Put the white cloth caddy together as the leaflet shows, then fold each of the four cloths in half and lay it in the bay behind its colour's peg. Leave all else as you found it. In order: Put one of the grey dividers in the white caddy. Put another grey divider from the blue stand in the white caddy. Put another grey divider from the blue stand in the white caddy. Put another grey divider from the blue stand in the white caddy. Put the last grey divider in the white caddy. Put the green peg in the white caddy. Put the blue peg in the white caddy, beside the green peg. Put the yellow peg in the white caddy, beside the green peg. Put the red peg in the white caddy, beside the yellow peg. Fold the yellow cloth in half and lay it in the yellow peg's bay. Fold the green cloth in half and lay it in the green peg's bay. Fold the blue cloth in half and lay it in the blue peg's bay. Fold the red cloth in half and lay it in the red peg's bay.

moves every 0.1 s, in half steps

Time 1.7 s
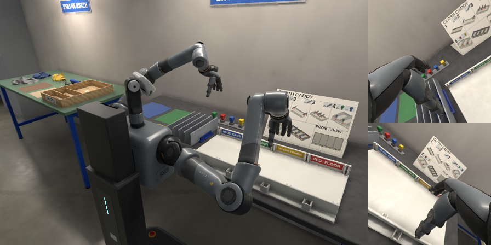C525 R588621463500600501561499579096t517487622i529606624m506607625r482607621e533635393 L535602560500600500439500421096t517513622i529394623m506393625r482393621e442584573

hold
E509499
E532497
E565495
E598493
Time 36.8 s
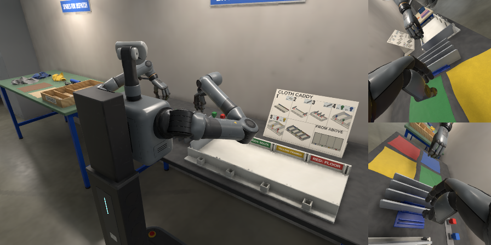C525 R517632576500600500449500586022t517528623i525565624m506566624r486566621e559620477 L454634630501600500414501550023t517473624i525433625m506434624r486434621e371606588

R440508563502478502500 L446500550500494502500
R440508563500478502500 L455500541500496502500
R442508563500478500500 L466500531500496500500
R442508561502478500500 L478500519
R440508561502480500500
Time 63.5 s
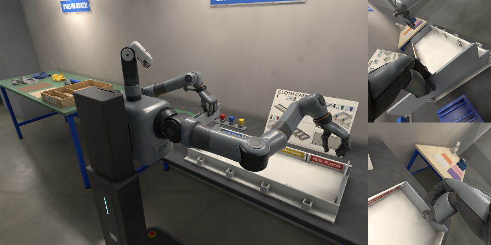C525 R645633456500600499592500461022t516527623i525566624m506566625r486566621e551607412 L529638565501600499424501565000t517462623i524446625m506446624r487447621e428615592

L536498446500502500500
L536498446
L536498446500502498500
L536500446
L536498447
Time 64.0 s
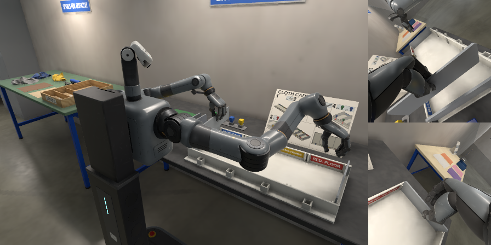C525 R645633456500600499592500461022t516527623i525566624m506566625r486566621e551607412 L540637550501600499425501566000t517462623i524446625m506446624r487447621e440614587

L534498445498502500500
L536498446498502498500
L536500446
L536500447500502498500
L536498447
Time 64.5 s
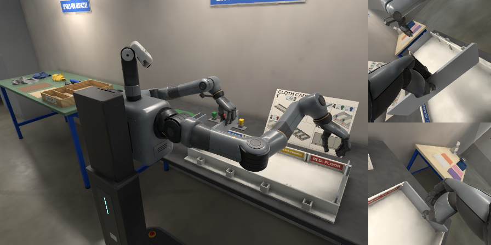C525 R645633456500600499592500461022t516527623i525566624m506566625r486566621e551607412 L550638535502600499426502568000t517462623i524446625m506446624r487448621e451613580

L534502447
L529510454
L520520467498502498500
L511530482
L505536493
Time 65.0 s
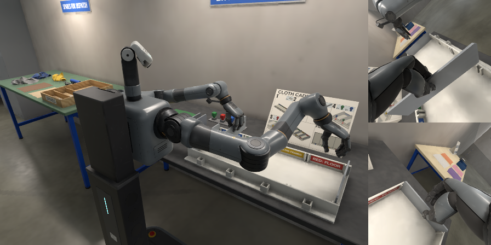C525 R645633456500600499592500461022t516527623i525566624m506566625r486566621e551607412 L557642525502600498427503568000t517462623i524446625m506446624r487448621e458613573

L500532498500500500500
L498524500e498504502
L500512500
L500502500
hold
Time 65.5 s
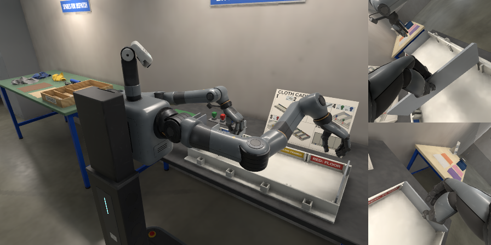C525 R645633456500600499592500461022t516527623i525566624m506566625r486566621e551607412 L557648524502600498427503568000t517462623i524446625m506446624r487448621e458615573

hold
hold
L498502500
L498504500498500500500
L498504500498502500500
L498504502498502500500
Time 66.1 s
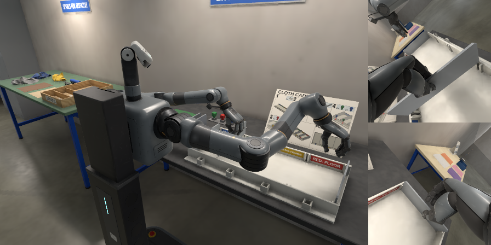C525 R645633456500600499592500461022t516527623i525566624m506566625r486566621e551607412 L557649524502600497428503569000t517462623i524446625m506446624r487448621e457616573

L498504500
L500504500498500502500
L500506500
L500506502
L498506500
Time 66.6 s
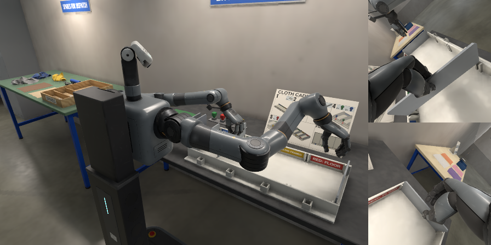C525 R645633456500600499592500461022t516527623i525566624m506566625r486566621e551607412 L557650524501600496428504569000t517462623i524446625m506446624r487448621e457617573

L498508500
L500510500
L500510500
L500508500
L498508500
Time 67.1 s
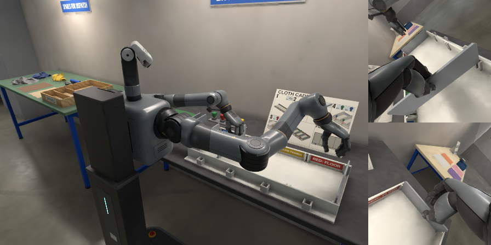C525 R645633456500600499592500461022t516527623i525566624m506566625r486566621e551607412 L557653524501600496428504569000t517462623i524446625m506446624r487448621e457618573

L498508500
L500508502
L500510500
L500510500
L500510500
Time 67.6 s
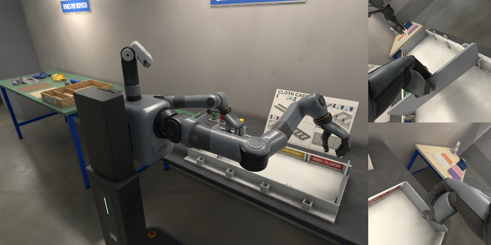C525 R645633456500600499592500461022t516527623i525566624m506566625r486566621e551607412 L557656524501600496428504569000t517462623i524446625m506446624r487448621e457620573

L498508500
L498508500
L498510500i498522489m500508496r500504498
L500510500
L500508500
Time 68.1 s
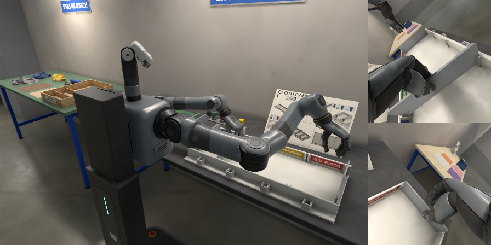C525 R645633456500600499592500461022t516527623i525566624m506566625r486566621e551607412 L557659524501600496428504569000t517462623i524446625m506446624r487448621e456621572

L500508500
L500508500
L498508500
L498508500
L500510500
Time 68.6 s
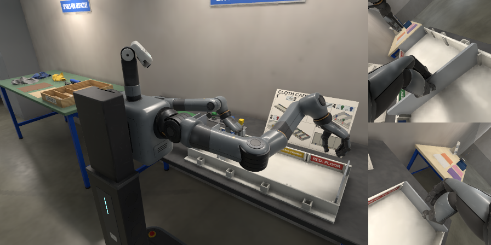C525 R645633456500600499592500461022t516527623i525566624m506566625r486566621e551607412 L557662524501600496428504569000t517462623i524446625m506446624r487448621e456622572

L500510500
L500510500
L498508500
L498508500
L500510500
